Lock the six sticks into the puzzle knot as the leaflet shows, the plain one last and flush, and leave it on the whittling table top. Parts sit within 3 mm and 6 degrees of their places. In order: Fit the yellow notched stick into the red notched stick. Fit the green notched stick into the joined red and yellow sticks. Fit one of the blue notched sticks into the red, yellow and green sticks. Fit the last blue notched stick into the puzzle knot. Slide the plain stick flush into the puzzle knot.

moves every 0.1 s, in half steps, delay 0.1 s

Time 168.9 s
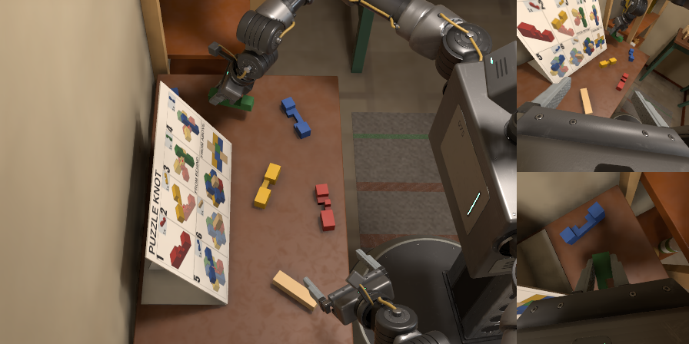C560 R480892524452587512525500597027e542821567 L542848393458551575587499549110e599832289

R563494397498496492500e452426418
R563496397498496492500e454426404
R563496395498496494500e457422392
R559496395498496494500e464424380
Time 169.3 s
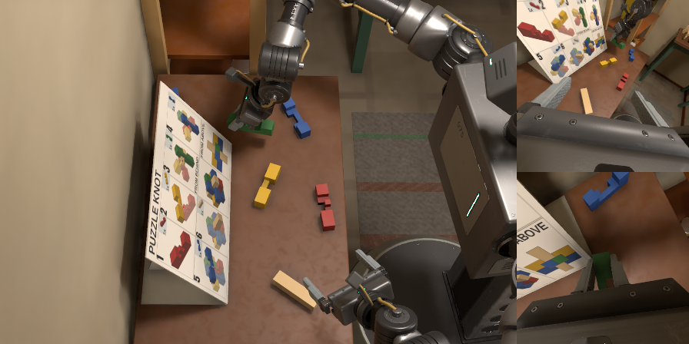C560 R492891503456589510523500597027e532807551 L542848393458551575587499549110e599831289

R555496397500496494500e472430373
R551498394500494496500e478446367
R547498392498494498500e482470377
R541500388498492498500e487490383
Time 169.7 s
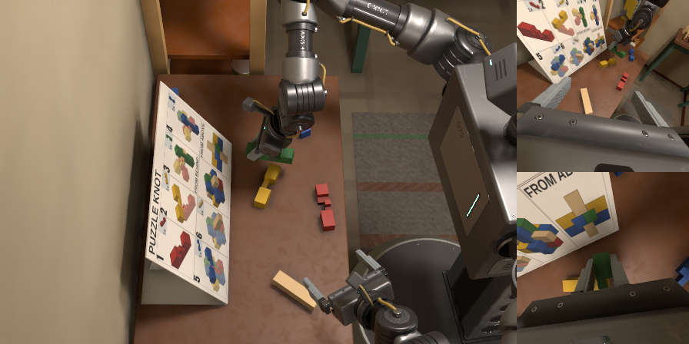C560 R504890482458590508520500598027e526793525 L542848393458551575587499549110e599832289

R535502386500492498500e493498382
R523504385500490502500e500498380
R513504383500488504500e514486377
R501506384500486508500e519490385
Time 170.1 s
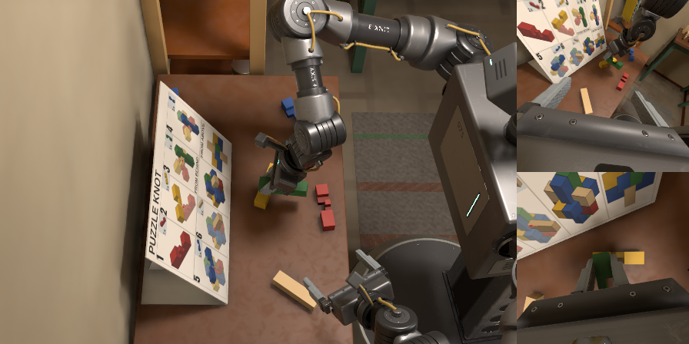C560 R510891459458590506514500599027e524792500 L542848393458551575587499549110e599832289

R491508386500484510500e519506395
R483522397500484510500e514528411
R478534413500486510500e505550434
R482550447
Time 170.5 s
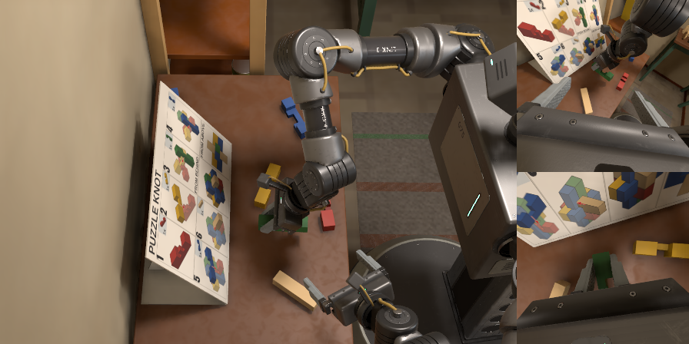C560 R509893436452588502504500600027e528793478 L542848393458551575587499549110e599831289

R487556481
R494548500
R496530502
R498516502
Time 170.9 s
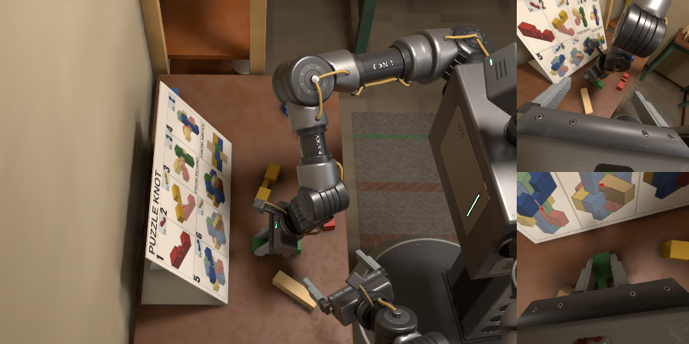C560 R506903429450587500500500600027e527804472 L542848393458551575587499549110e599831289

R500506502
hold
hold
hold
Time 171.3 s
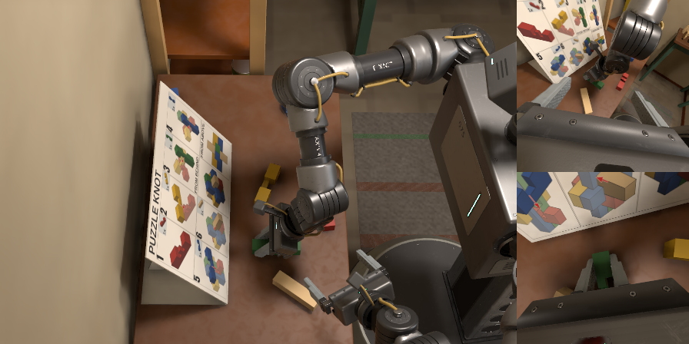C560 R506905429450586500500500600027e527805472 L543848393458551575587499549110e599831289

R500500500
hold
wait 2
R498500502500500500520
hold
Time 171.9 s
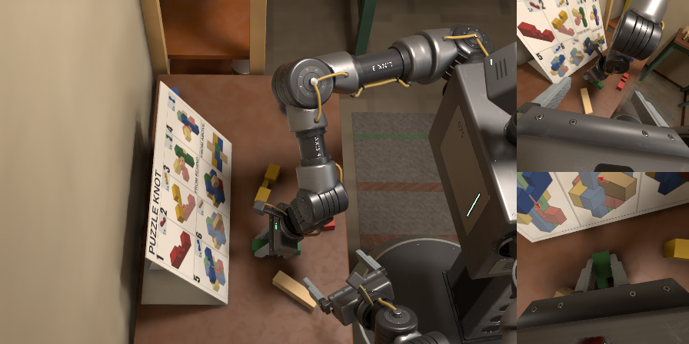C560 R506905429450587500500500600027e527805472 L542848393458551575587499549110e599831289

hold
hold
hold
hold
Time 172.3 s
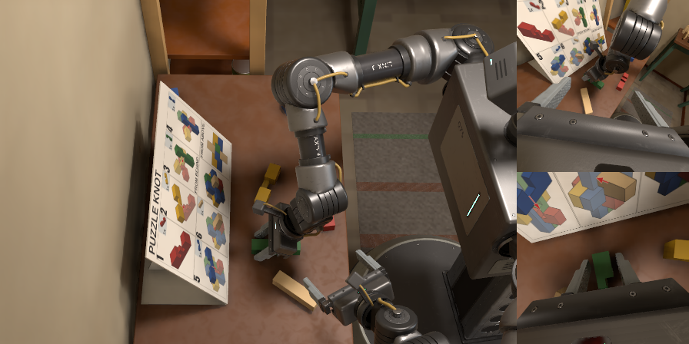C560 R506905429450587500500500600047e527805472 L542848393458551575587499549110e599831289

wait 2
R506486500
R510470504
R513446517498504498500
R512432539496508496500
R501442570492514492500
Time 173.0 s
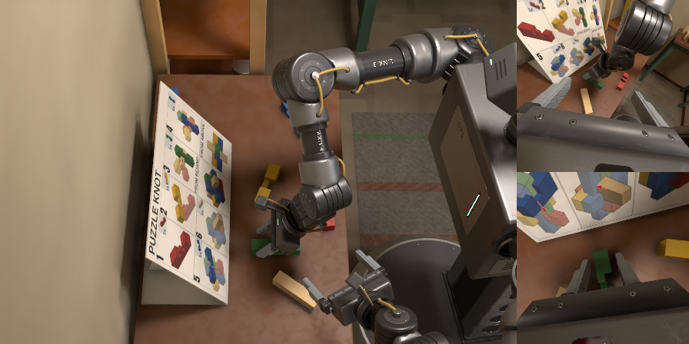C560 R508899430450587500501501600047e527800474 L542848393458551576587499549110e599831289

R490462593487520489500
R483476605487524487500e486474623
R483478607487526487500e494476626
R483478605489526486500e502480626
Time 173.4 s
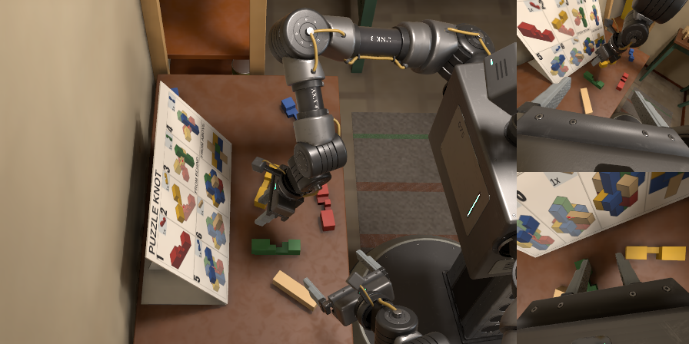C560 R507890447456590499514508599047e524792495 L542848393458551575587499549110e599832289

R483478603489526486500
R479480605489526486500
R477480607489526486500
R473482605489528488500
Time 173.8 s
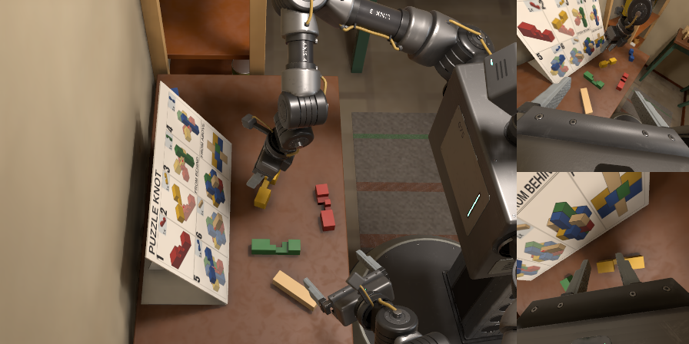C560 R503885468464593499533513594047e526790521 L542848393458550576587499549110e599832289

R471484605491528488500
R467486604493530488500e534502589
R463488600493532488500e534502575
R455492598494534490500e529506561
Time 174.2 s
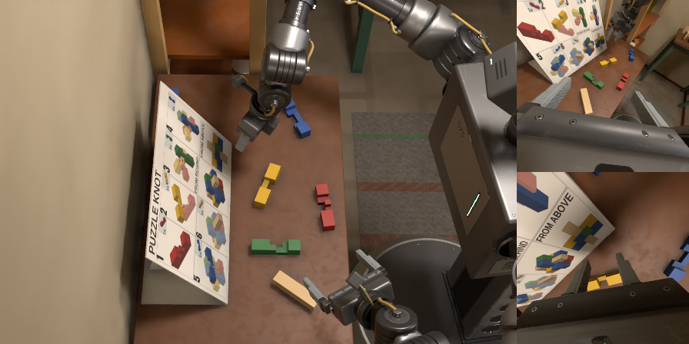C560 R497882490472596499552516584047e533791543 L542848393458551575587499549110e599831289

R449498598496534492500
R440502591498536494500
R436508585500538496500
R428514577502538500500
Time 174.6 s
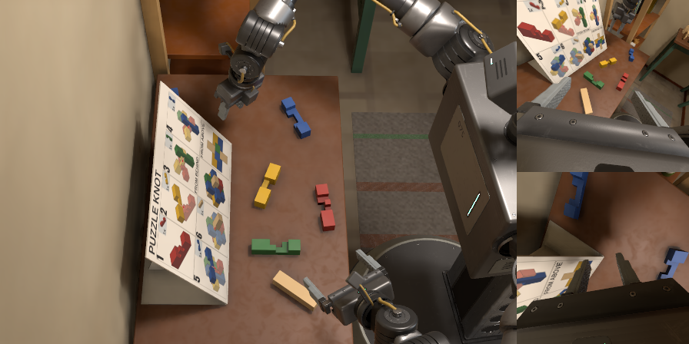C560 R487881509478598501571515568047e537793553 L542848393458551575587499549110e599831289

R421520568502538502500
R417524558502538504500
R414530552502538508500
R414532544504536510500
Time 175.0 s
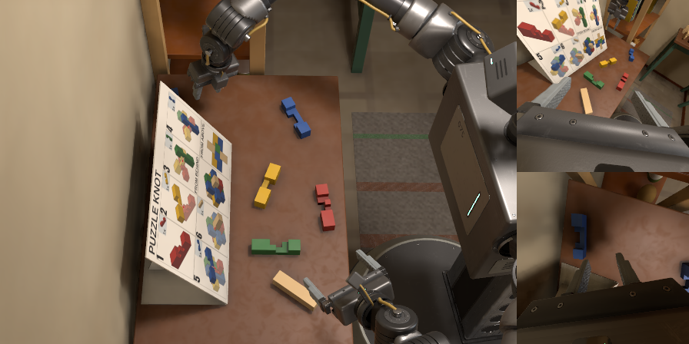C560 R471885524480598507587515547047e534798551 L542848393458551575587499549110e599831289

R416532536504534510500
R433524523502526510500
R453518514502518508500
R476508507502510506500
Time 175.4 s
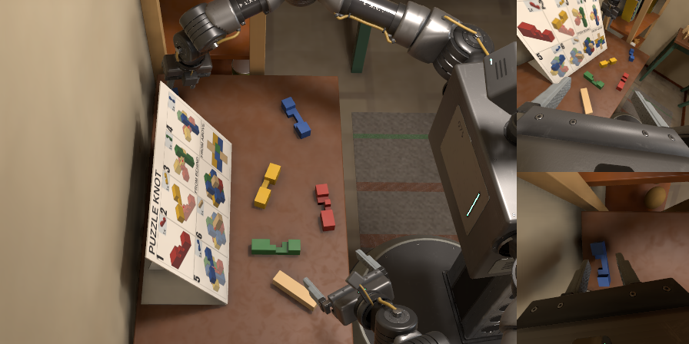C560 R455891532477596514595519525047e527806540 L542848393458551575587499549110e599831289

hold
R498500498
R500500498500500500500
hold
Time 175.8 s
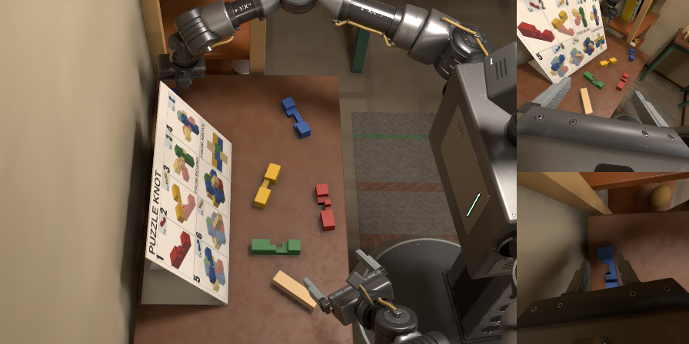C560 R452892533475596516595521521047e526808538 L542848393458551575587499549110e599831289

hold
R498516502
R496532504
R494546504
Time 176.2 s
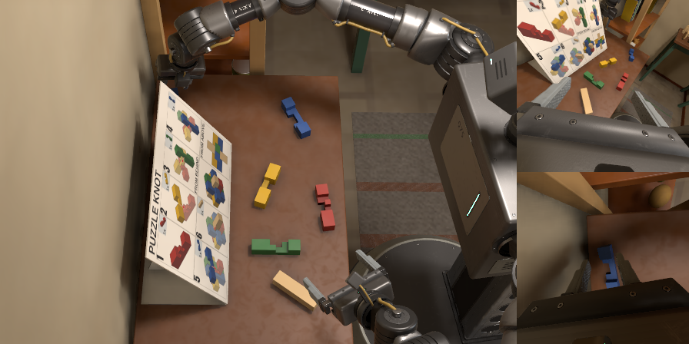C560 R452893533476596516595521521047e526808537 L542848393458551575587499549110e599831289

R494548504
R494544504
R496536504
R496520502
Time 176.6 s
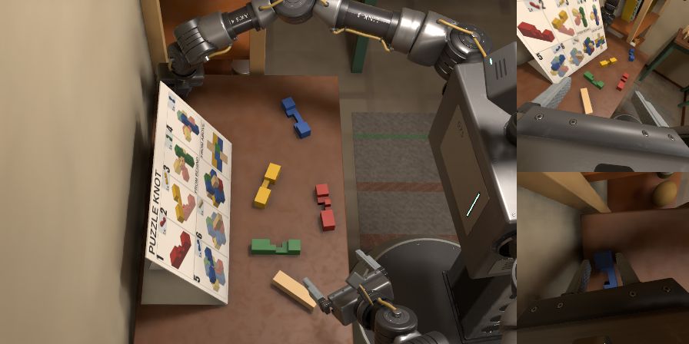C560 R451902534476596516596521521047e524815536 L542848393458551575587499549110e599831289

hold
hold
R502498500500500500460
R502498500500500500460
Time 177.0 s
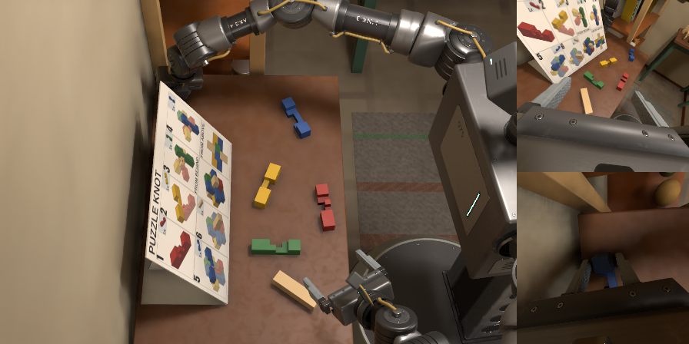C560 R451905534476596516595521521047e524817535 L542848393458551575587499549110e599831289

R500500500500500500460
R500500500500500500469
hold
hold
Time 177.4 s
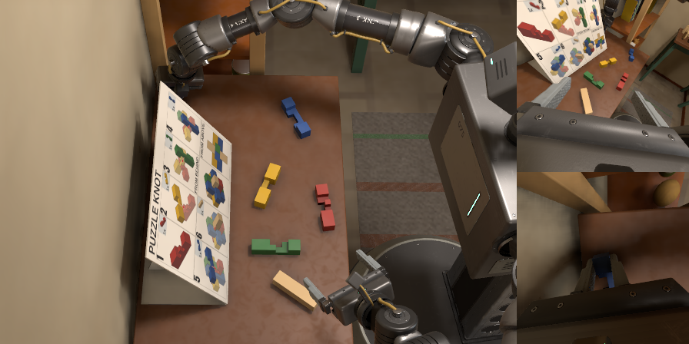C560 R451905534476596516595521521027e524817535 L542848393458551575587499549110e599831289

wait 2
R500482500
R504462498500498500500
R520440495500492498500
R542434492502484496500
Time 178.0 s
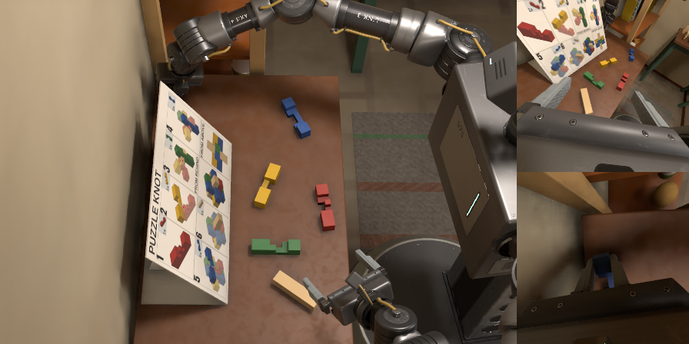C560 R451900534476596516595521522027e524814536 L542848393458551575587499549110e599831289

R566452489504474494500e533444559
R583480486504466490500e537456562
R595498482503462488500
R601500475503462488500
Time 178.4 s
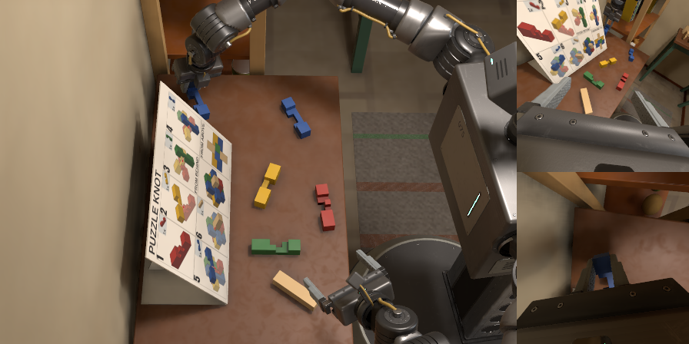C560 R465892531477596514590516541027e530804547 L542848393458551576587499549110e599831289

R605500467506464490500
R606500459506470490500
R606502449505478488500e508482504
R599508443507486488500
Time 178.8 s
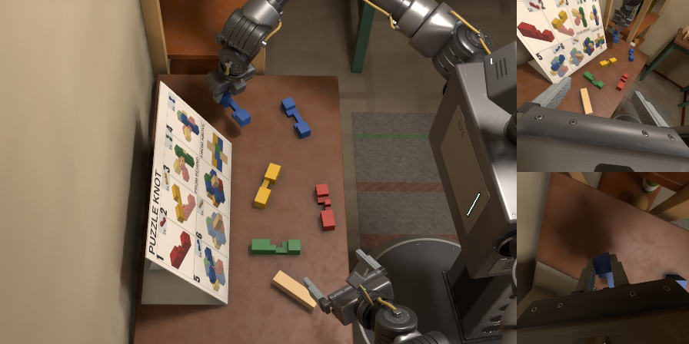C560 R486892524480597512579508561027e537800556 L542848393458551575587499549110e599831289

R585520444508492490500
R568534449506496490500
R539550470
R514554489
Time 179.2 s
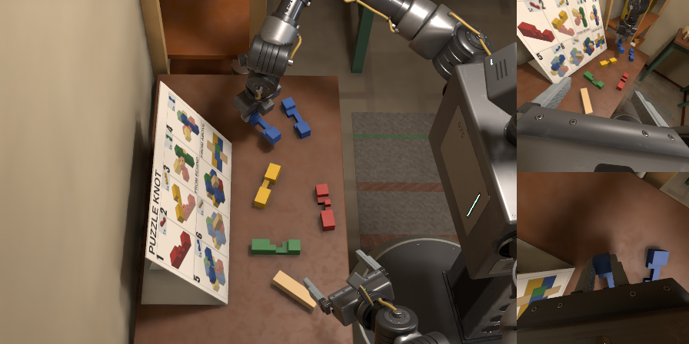C560 R502897513486598516576500566027e534799552 L542848393458551575587499549110e599832289

R502546502
R500532502
R500514500
hold
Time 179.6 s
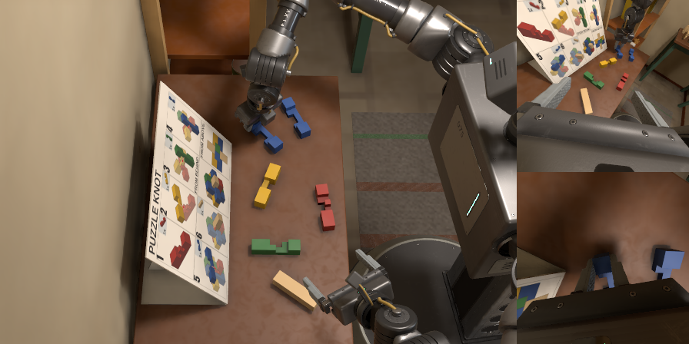C560 R503905513487598516576500565027e532805550 L542848394458551575587499549110e599831289

hold
hold
R500500500500500500519
hold
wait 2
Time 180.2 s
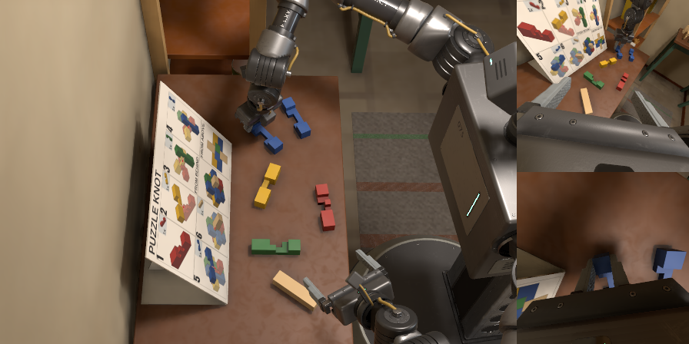C560 R502905513487598516576500565031e532806550 L542848393458551575587499549110e599832289

hold
hold
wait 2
R502482500 L500500500500500500460
R504462498 L500500500500500500460
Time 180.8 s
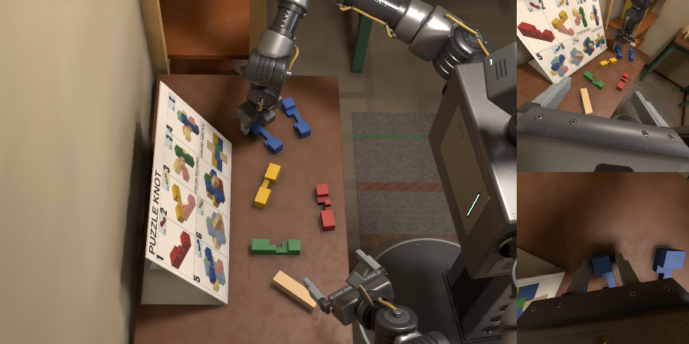C560 R502905513487598516576500565046e532806550 L542848393458551575587499549110e599832289

R504444494500496502500e512456505 L500500502500500498460
R506440492498492504500 L498504506500502498460
R504456490498482506500 L489514521498508496460
R502480490498476508500 L480524535496514492470
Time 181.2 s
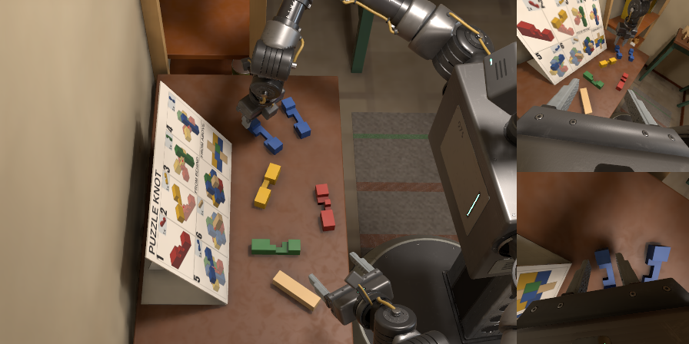C560 R503895512484598515574502567046e534799551 L542849394459551576587498549076e598832289

R499496488496468510500 L474530545496518490500
R499500486494464510500 L472530545496518490500
R501498484495462512500 L474530545496520490500
R503498484495464512500 L476530543496518492500
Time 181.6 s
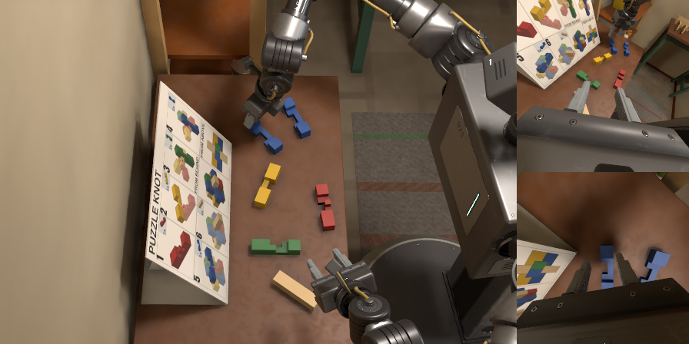C560 R503893510476597508558508581046e537798555 L537854402471555578592493538046e585835296

R503498484495462514500 L476530545496518492500
R503500484495462512500 L476532545496518492500
R505500484495462512500e522512533 L474528543496518492500
R505500484495462512500 L476530541496518492500
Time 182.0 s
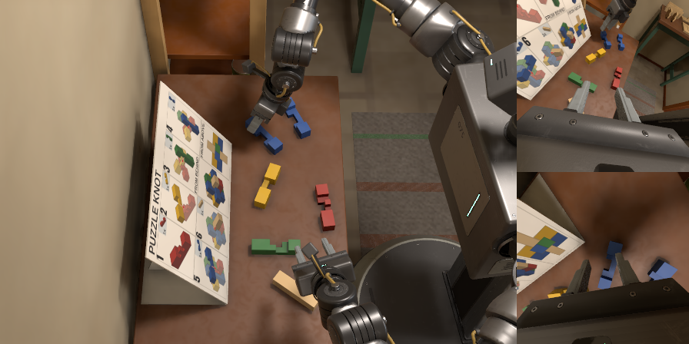C560 R504892506466594497533515593046e540801561 L532860411485559580596489526046e573838305

R507498482495464512500 L476528541496518494500
R509498482493462512500 L478530541496518494500
R509498482493462512500 L478528541496518494500
R511500481493462512500 L478526541498518496500
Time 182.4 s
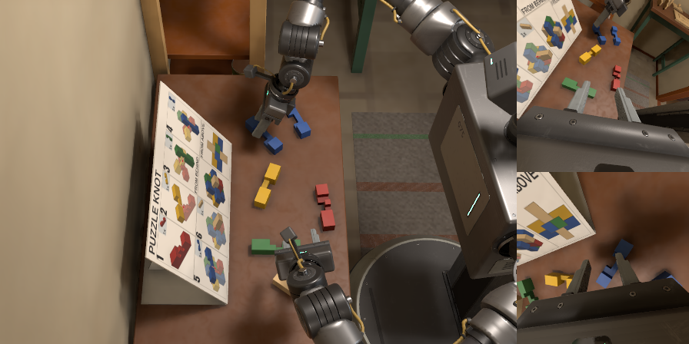C560 R505892502461591484506520598046e545804569 L528867419499561579598484514046e563839316

R513500479495462512500 L478526539496516496500
R513500477493462512500 L478526537496516496500
R515498477493464512500 L480524537496516498500
R517500479493462512500 L480526537496516500500
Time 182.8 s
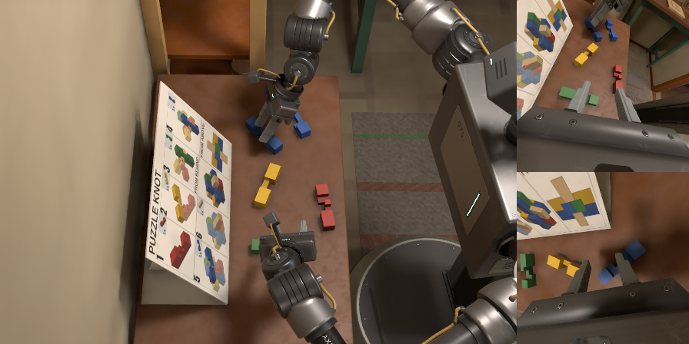C560 R507892498459586469478523595046e551810576 L523872428511563577598481502046e554839327

R519500479493462512500 L480524535496514500500
R521500477493462512500e525518521 L482524533494514500500
R523500475493462512500e523516519 L482524533494514502500
R525500475491462512500e521518515 L482522533494514504500
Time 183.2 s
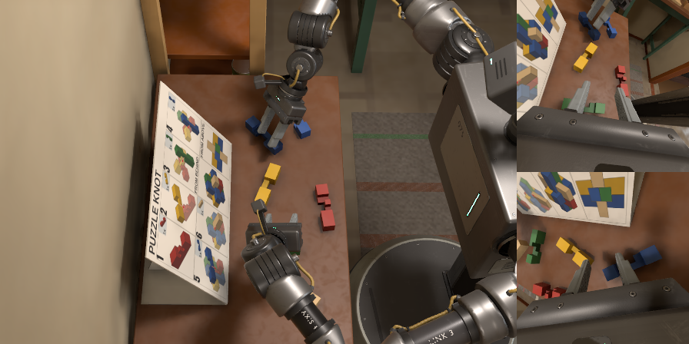C560 R511892494462581455452525584046e557815581 L519877435519565573598481491046e548837339

R527502475491464512500 L481522531494512504500
R529502475491464512500 L483522531494512504500
R529500475491462512500 L485520529494510506500
R531502475493462512500 L487520527492510506500
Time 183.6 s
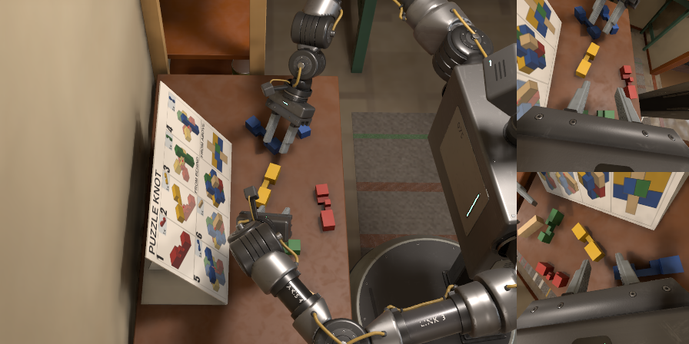C560 R516892489469575441430524567046e561819584 L515882442524569569597483483046e543834350

R533502472491462512500 L485520527492510508500
R537502472491464512500 L485520527492510508500
R537504472491464512500 L487520525492510510500
R539504472491462514500 L487518523490508510500
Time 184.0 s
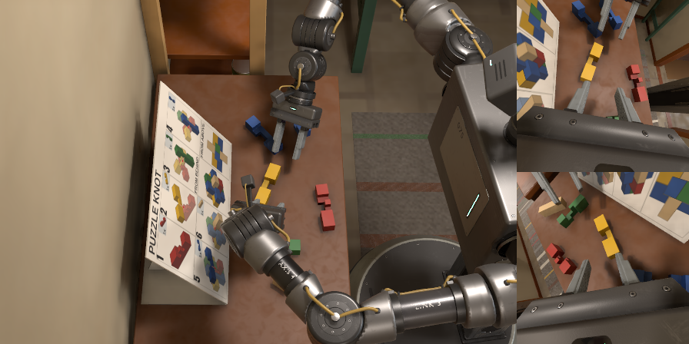C560 R523893483479568430413520545046e562822585 L512886447526573563596487476046e540831361

R541504470491462514500 L489518523490508510500
R543504470491464514500e490504492 L489518523491508512500
R543504470491464512500 L489516523491508512500
R543504472491464512500 L489516521489506513500
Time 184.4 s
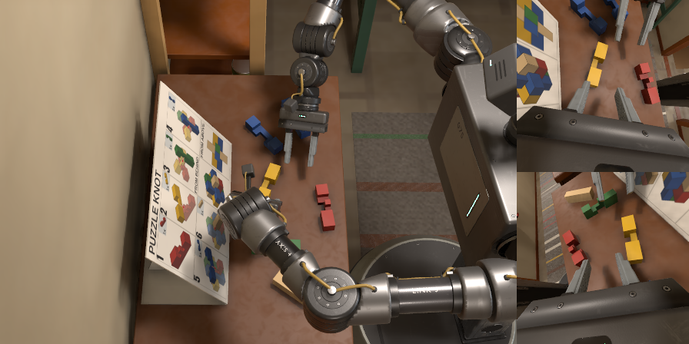C560 R531894477492562422403512519046e560824584 L510890452524579557595492471046e539828370

R543506472491464512500 L489516519489504513500
R541504474491466514500 L489514519489504513500
R533504480494474510500 L491510514492504510500
R525502485496482506500 L496508510494504506500
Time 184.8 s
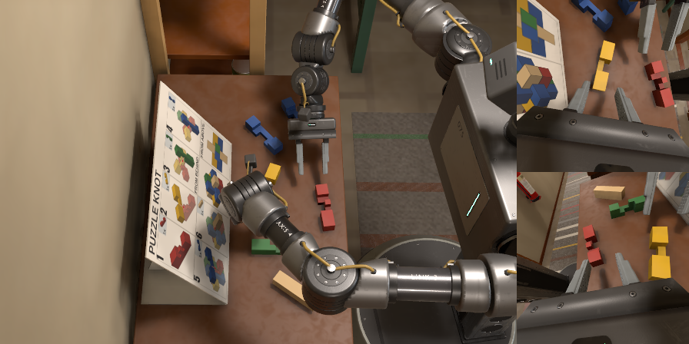C560 R540895472507557418400503494046e556826581 L508893456519585550595498468046e538825378

R512502491498490504500 L498504504
L500502500498500502500
R500500500 L500500500
hold
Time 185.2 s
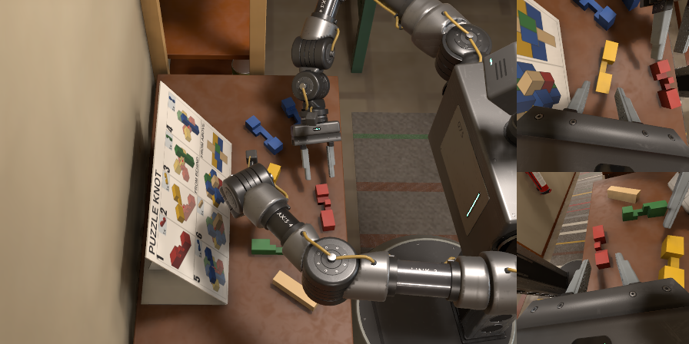C560 R543895470512556418401499485046e555827579 L507894457517587547594500466046e538824381

hold
R504510494 L502512504
R507522488498502500500 L504526508
R507532482 L506538510
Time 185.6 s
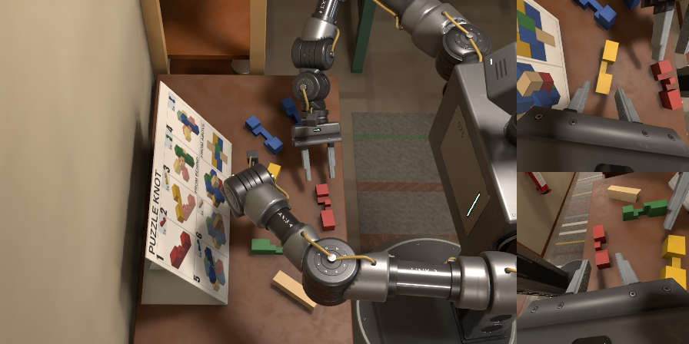C560 R543897469512556418401499485046e554827579 L507896458517587547594500466046e539825381

R505536480 L507540512502500500500
R505534480 L507538512
R505528484 L504532508
R502514490 L500518504
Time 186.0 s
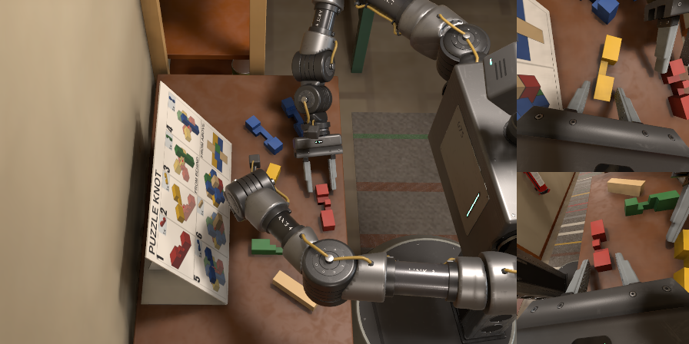C560 R544904465511555417401499486046e551832576 L508904460517586548594500466046e539830383

R500504496
hold
R502500500500500498460 L502498500500500500460
R502500500500500498460 L500500500500500500460
R500500500500500500460 L500500500500500500460
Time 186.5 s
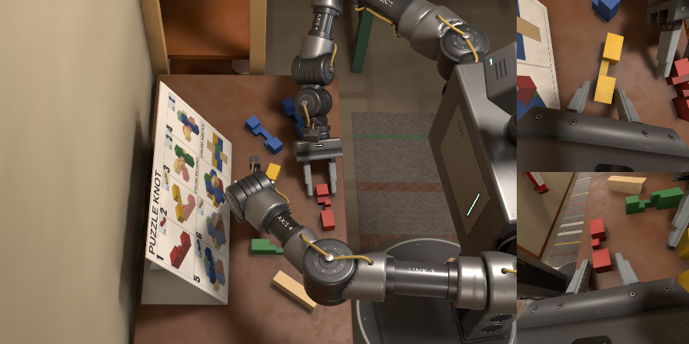C560 R545905464511555417401500486046e550834574 L509905461517586548594500466046e539831384

R500500500500500500465
L502498498500500500468
hold
L500500500
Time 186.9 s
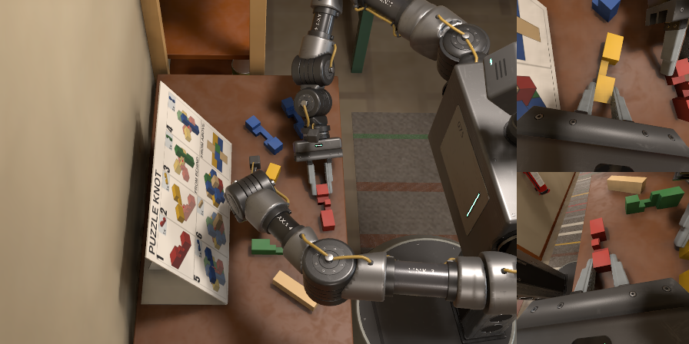C560 R544905464512555417401500486027e550834574 L509905461517586548594500466027e539831384

hold
hold
hold
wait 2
R500484502e500482504 L500484498
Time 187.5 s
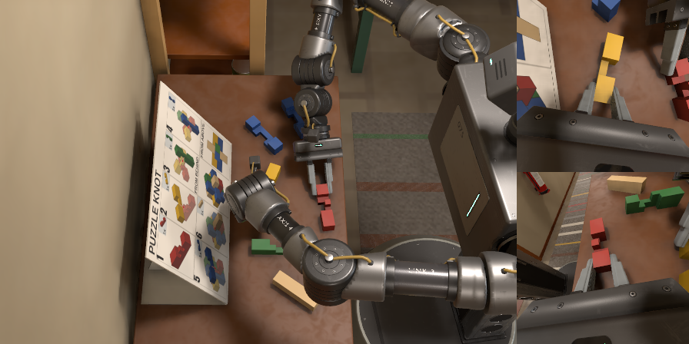C560 R544905464512555417401500486027e550834574 L509905461517586548594500466027e539831384

R498468504 L500464494
R492450508 L499440484500502500500
R486444511498496500500 L503426468500504498500
R472468511496492500500 L509432442502510496500
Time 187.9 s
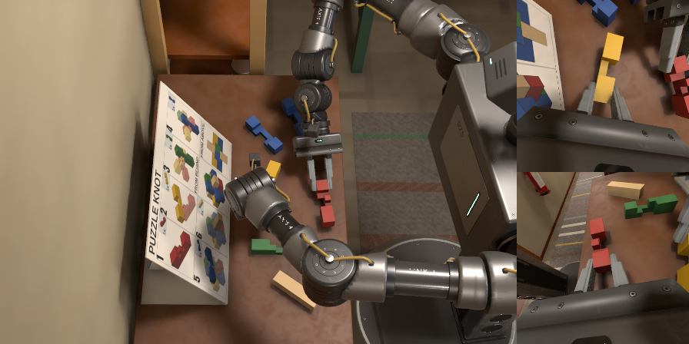C560 R544899465511555417401500486027e551830576 L508899459517586548594500466027e539827382

R458500508494488498500 L516450417504514492500
R450518500494484498500 L523462403506518490500
R450518494496478498500 L532464404508522490500e510466421
R461512484498472500500 L543464424510526490500e509468436
